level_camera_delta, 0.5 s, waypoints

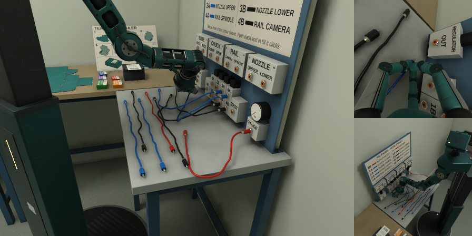R 71 391 1069, 26 65 72, 92 -38 1, 0, tips 0 -11 150, 0 0 145, -10 6 151. Base. Camera 444, 1 46 89, 100 -2 0

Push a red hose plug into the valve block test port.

R481529555501489501507t500516490i488493491m523487483 B500500500
